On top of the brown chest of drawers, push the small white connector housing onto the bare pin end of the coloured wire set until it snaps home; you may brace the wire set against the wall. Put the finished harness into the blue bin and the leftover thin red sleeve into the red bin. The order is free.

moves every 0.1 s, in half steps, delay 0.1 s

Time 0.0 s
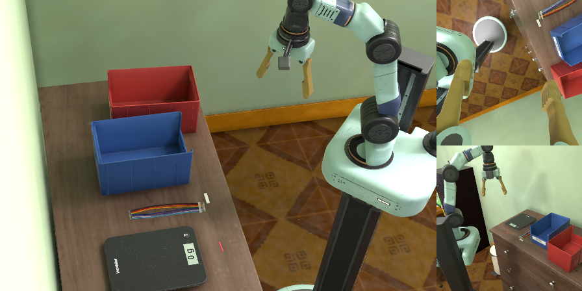C546 R554762555500600500413500550100e600725551

hold
R500504500
R500516500e500516500
R500532500e500534500
R500546500e502542501
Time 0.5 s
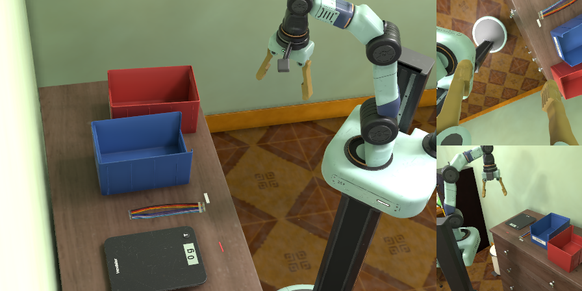C546 R554766555500600500413500550100e600728551

R500552500e505540499
R500548500e503540499
R500542500e500542500
R500540500e500542500
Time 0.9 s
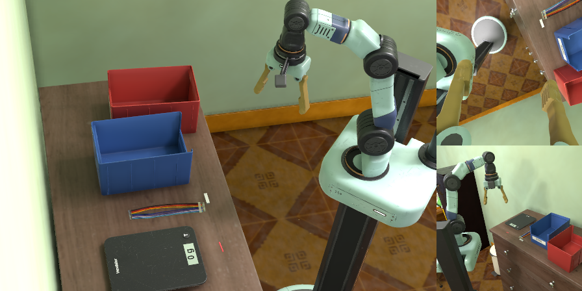C546 R554775555500600500413500550100e601735551

R500540500e500542500
R500540500e500542500
R500536500e497542501
R500524500e493538500
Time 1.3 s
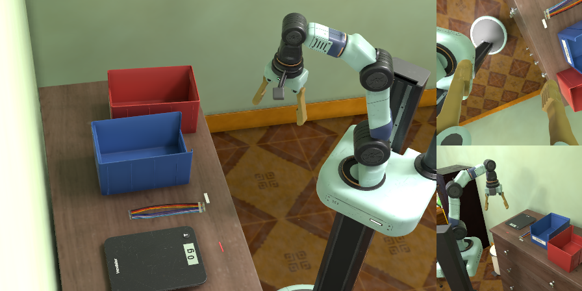C546 R554784555500600500413500550100e601744551

hold
hold
hold
hold
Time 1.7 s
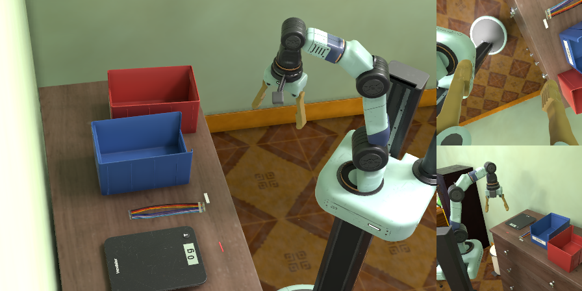C546 R554786555500600500413500550100e600749551

hold
R487518494500508500460
R473538491500516500460
R458558488500524500460
R448572485500530500500
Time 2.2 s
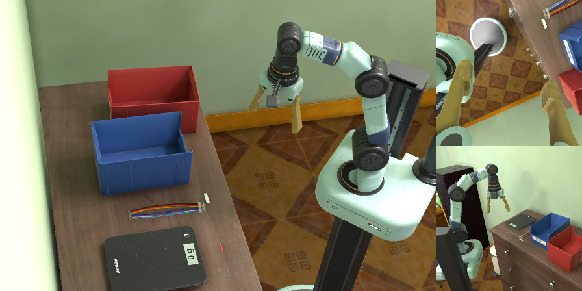C546 R551790554500600500416500555100e598749551

R440584482500534500500
R434590481499538502460
R433592480501542503460
R433594480501542503460
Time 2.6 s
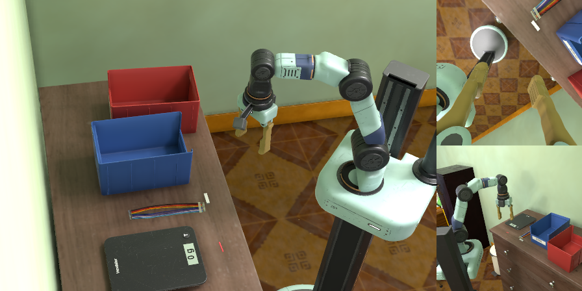C546 R539807551501600500432501573060e589752551

R433592480501542503460
R434590481500542504460
R440582482500538504460
R447572484498534503500
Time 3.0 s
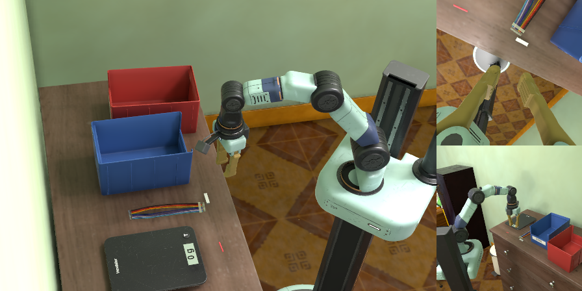C546 R525827547501600501458500591020e575761549

R454560486499530502500
R461550490499526502500
R471538494501518503500
R480526495501512503500
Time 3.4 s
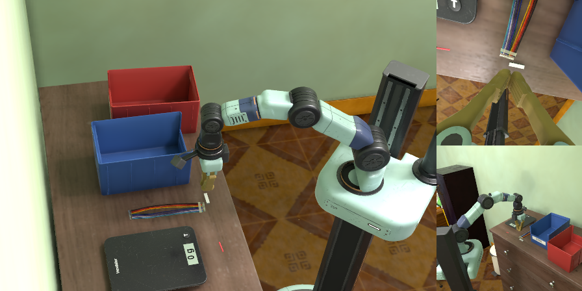C546 R515841544501600500479500598000e564772548

R489514495
R497504498499502502500
hold
hold
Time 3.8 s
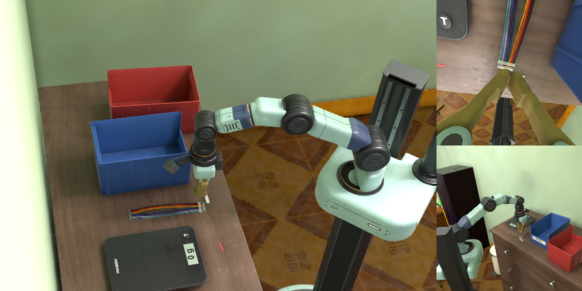C546 R513844543500600500485500599000e562776547

R483508497499500506500
R466518491498498511500
R456524487498498515500
R453528485497498517500
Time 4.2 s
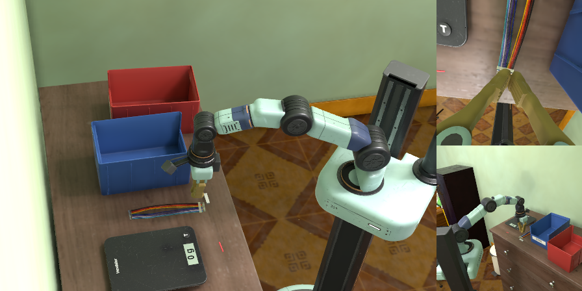C546 R508847542495600499484500599000e561780547

R462530489498498515500
R474530493
R486526496500500504500
R492520498
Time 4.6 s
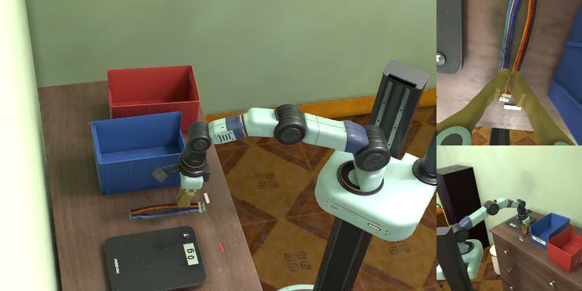C546 R501853540487599498483500599000e559784546

R496512500
hold
hold
hold
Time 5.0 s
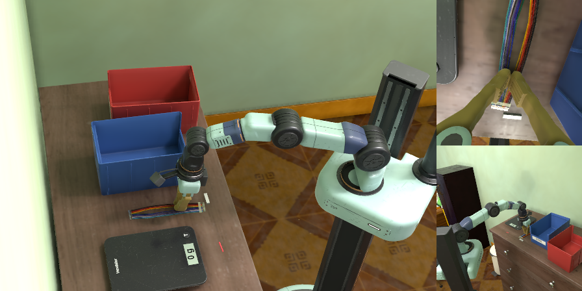C546 R500855540486599498483500599000e558787546

hold
R500502500
R500504500
R500506500
hold
R500504500
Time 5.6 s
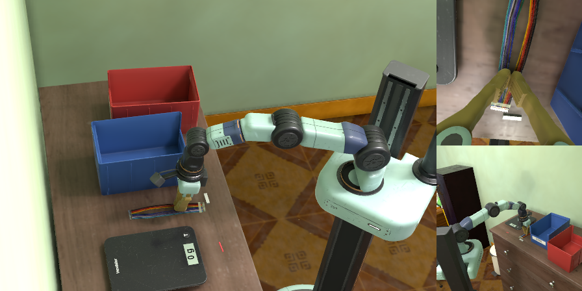C546 R500856540486599498483500599000e558787546

R500504500
R501506498
R501506498
R500500500
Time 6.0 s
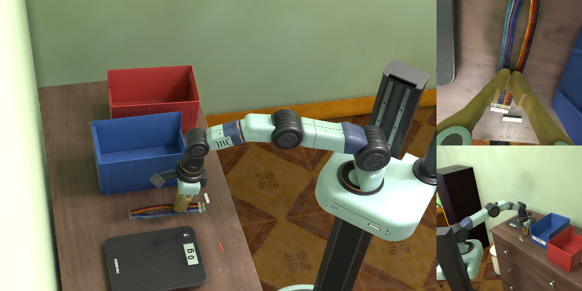C546 R500857540486599498483500599000e558787546

hold
hold
hold
hold
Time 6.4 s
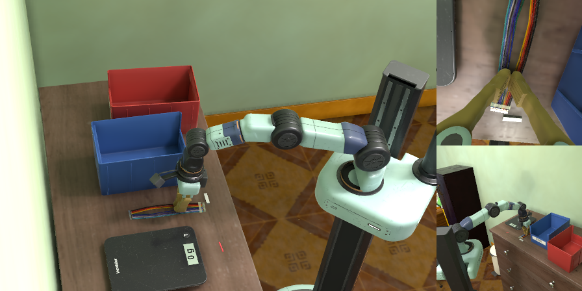C546 R500857540486599498483500599000e558787546

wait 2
R500504500
R500506500
R500508500
R502508497
R507508488
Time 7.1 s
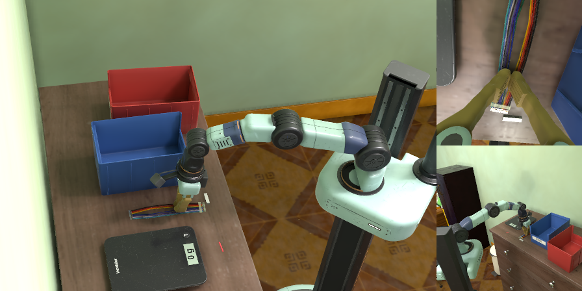C546 R500857540486599498483500599000e558787546

R516508477
R529508471
R541508471
R549508488
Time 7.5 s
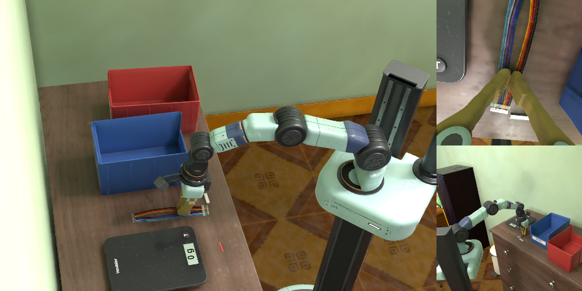C546 R504857536486599498483499599000e561780543

R553508505
R555508513
R556506516
R556506516
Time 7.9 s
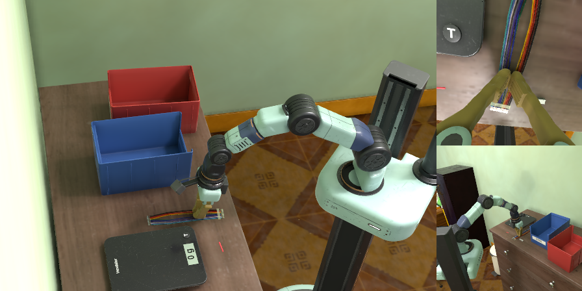C546 R514857536485599498483500599000e565772544

R498500499500500500500
hold
hold
hold
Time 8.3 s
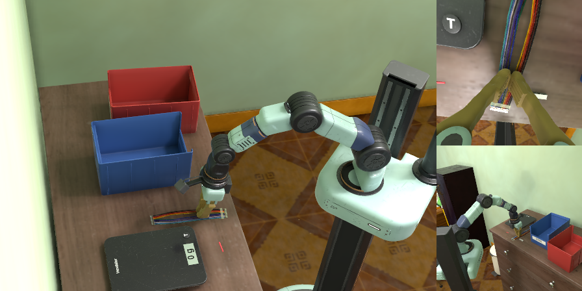C546 R514857536485599498483500599000e566771544

hold
R500502500
R502504501499500497500
R512504503
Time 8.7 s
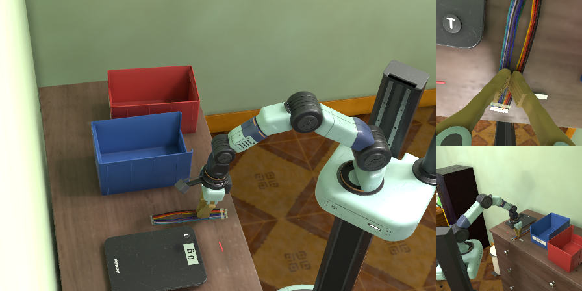C546 R514857536485599498483500599000e566771544

R522504506
R531504510
R536504510
R537504509
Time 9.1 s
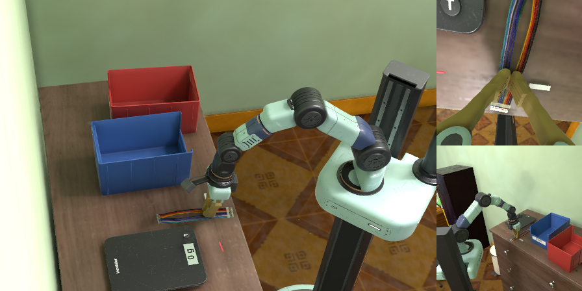C546 R519857538486599497483500599000e567769545

R536504510
R536504510
R536504510
R533504508
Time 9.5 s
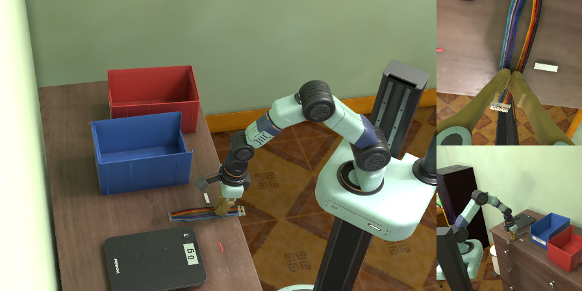C546 R527857540486599497483500599000e571764546

R526504507
R516504505
hold
hold
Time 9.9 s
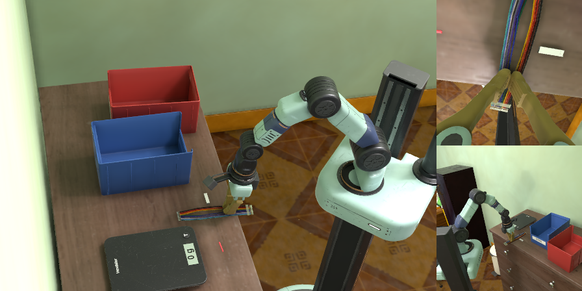C546 R531857541486599497483500599000e574762546

hold
R511488502502500497500
R523474505501502494540
R545476507501504487540
R563492508503506480540
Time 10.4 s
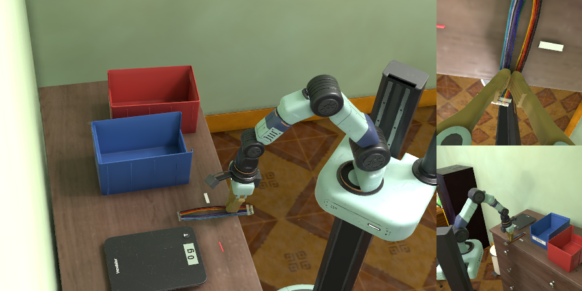C546 R535853541489599498484500599000e578759547

R554516507503504483540
R534532506502502489540
R517534503501502494500
R506526501
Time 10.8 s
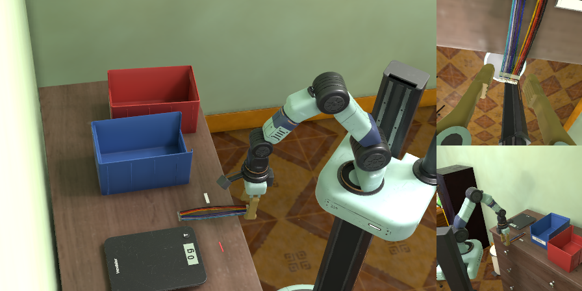C546 R544856543499600500487500599046e578759547

R502514501
R500504500
hold
R500500500500500500467
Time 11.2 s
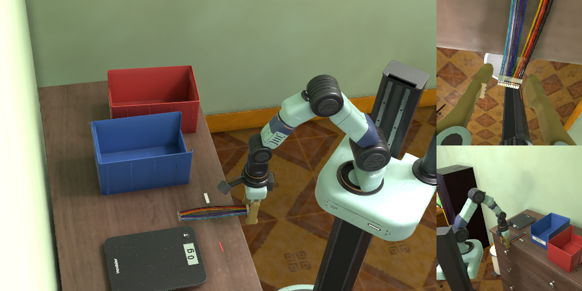C546 R545860543500600500487500599048e575760546

hold
hold
hold
hold
hold
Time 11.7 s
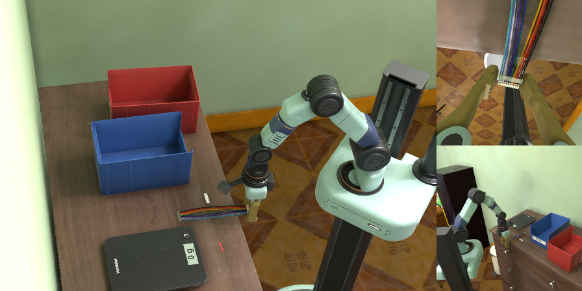C546 R545860543500600500487500599025e575760546

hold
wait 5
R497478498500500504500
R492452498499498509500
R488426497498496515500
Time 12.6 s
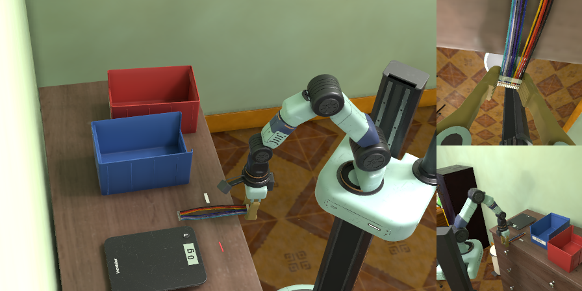C546 R544858543499600500487500599024e577759546

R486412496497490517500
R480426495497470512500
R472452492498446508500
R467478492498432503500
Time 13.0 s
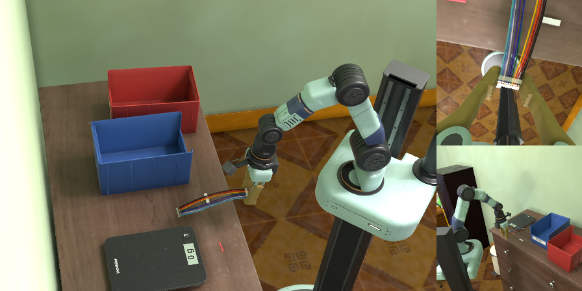C546 R541841542488599497471500596026e588752548

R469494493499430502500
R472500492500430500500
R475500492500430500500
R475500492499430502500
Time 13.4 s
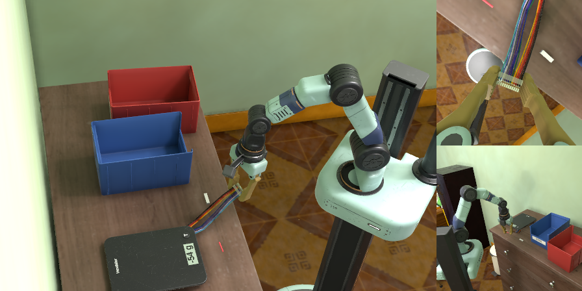C546 R535839540490599491433500574027e584754549

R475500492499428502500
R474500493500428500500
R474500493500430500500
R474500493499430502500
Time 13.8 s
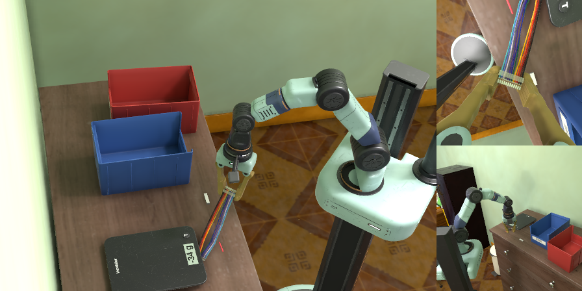C546 R530839539496599487405500530023e578759549

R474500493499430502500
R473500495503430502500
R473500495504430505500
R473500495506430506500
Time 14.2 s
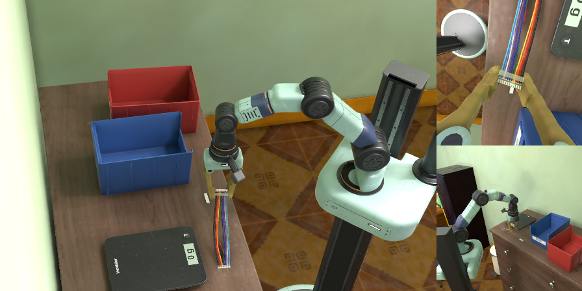C546 R523839537503599488404500472023e569766548

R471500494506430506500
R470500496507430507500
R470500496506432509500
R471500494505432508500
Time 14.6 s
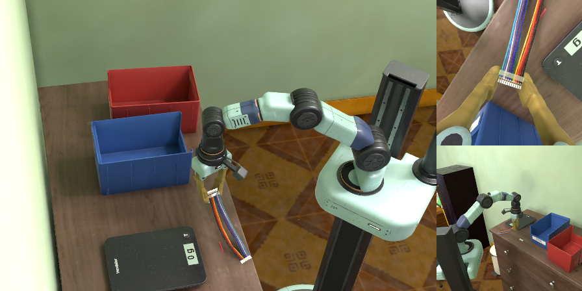C546 R518839537504600494426499432023e565771546

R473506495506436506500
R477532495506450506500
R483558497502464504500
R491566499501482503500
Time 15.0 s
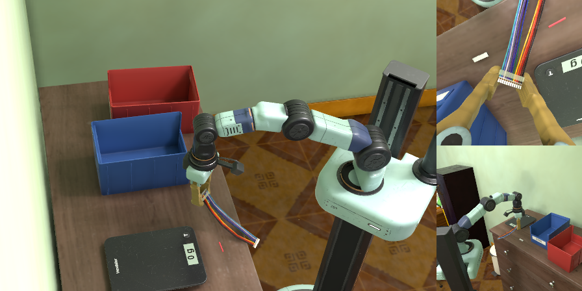C546 R512842535501600500463500407023e562778543

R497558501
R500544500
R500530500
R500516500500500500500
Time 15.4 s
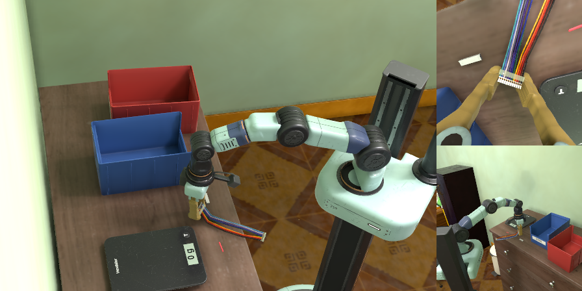C546 R511854535500600500471500404023e560782543

R500506500500500500527
hold
hold
hold
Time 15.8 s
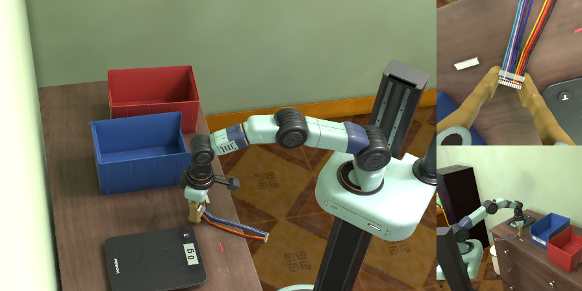C546 R511856535500600500471500404027e559783543

hold
hold
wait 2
R500476500
R500454500500504500490
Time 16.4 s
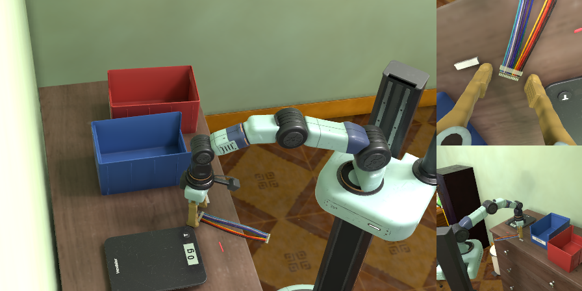C546 R511856535500600500471500404050e559783543

R501452505500524500500
R505464510500550500500
R506482513500570500500
R508496514501580498500
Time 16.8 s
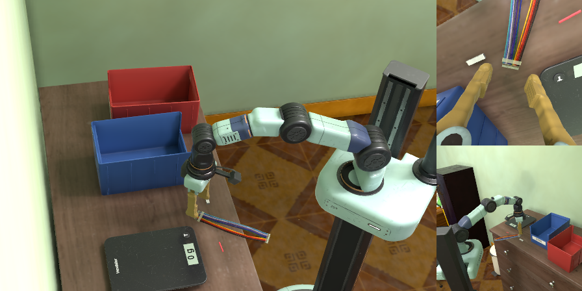C546 R511847536499600500454500411050e561779544

R507502516501582498500
R508502517500584500500
R508502517500584500500
R508502517500584500500
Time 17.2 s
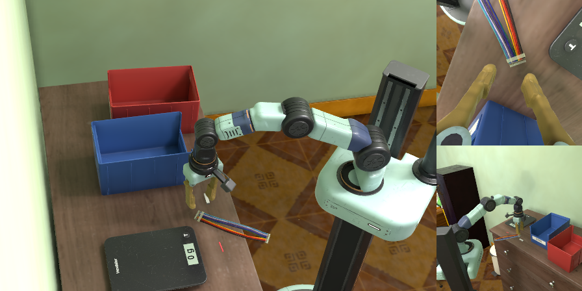C546 R513847540500600500408500460040e563776546

R507504516499584502500
R508502514496584502500
R508502514493584503500
R507502516492584505500
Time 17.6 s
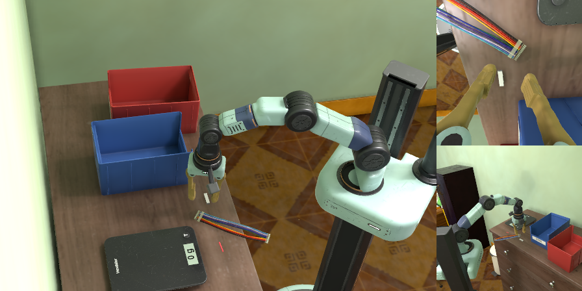C546 R515848543499600498401499514040e564773547

R505502515494584506500
R505502515494582506500
R505502515492576505500
R506502513493568503500
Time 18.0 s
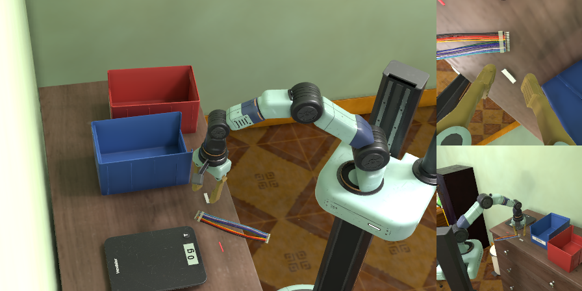C546 R516848547492600496433498574040e568768550

R505502510495556504500
R504502509496546502500
R503500507496536502500
R501500505499526502500
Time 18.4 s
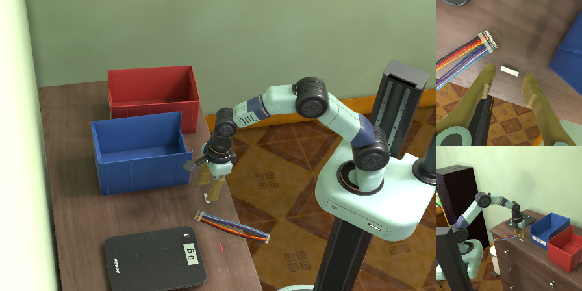C546 R517848549487599496467500594040e570766551

hold
R500500500500504500500
hold
hold
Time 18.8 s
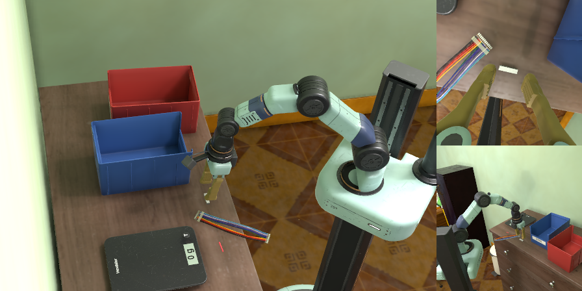C546 R517848549486599497475500597040e570766551

R500514500
R500528500
R500532500
R500528500
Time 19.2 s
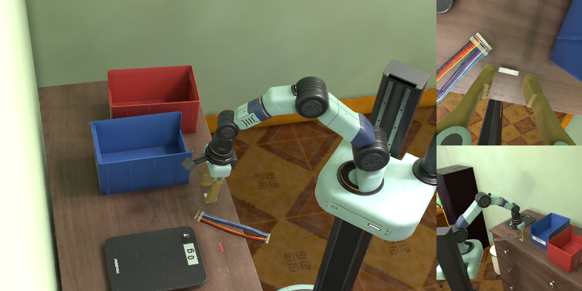C546 R517851549486599497475500597040e569767551

R500522500
R500514500
R500508500
hold
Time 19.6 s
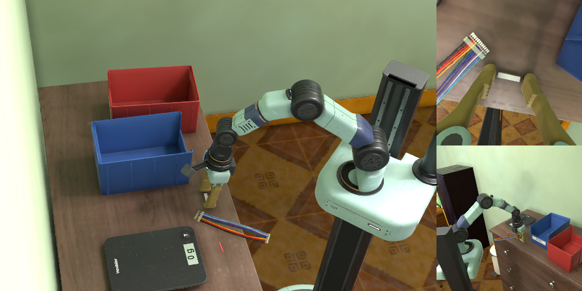C546 R517856549487599497475500597040e567769551

hold
R500500500500500500490
R500500500500500500490
R500500500500500500490
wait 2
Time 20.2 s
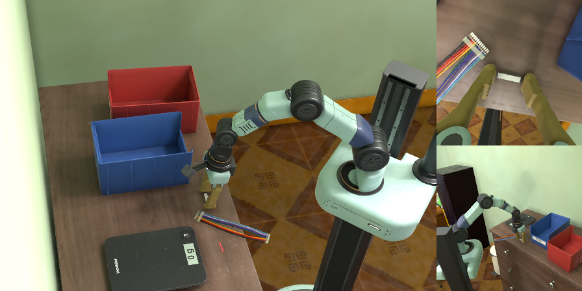C546 R517857549487599497475500597034e567769551

R500500500500500500492
hold
hold
hold
R500500500500500500504
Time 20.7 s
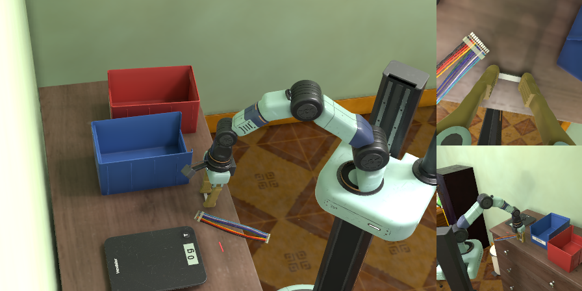C546 R517857549487599497475500597030e567769551

hold
hold
hold
hold
hold
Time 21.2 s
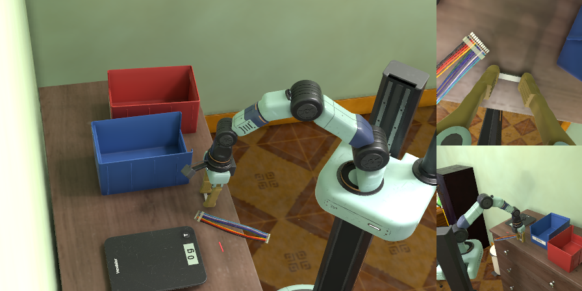C546 R517857549487599497475500597030e567769551

hold
R508478495
R515456491500494500500
R529454483503472495500
R541464476505448491500
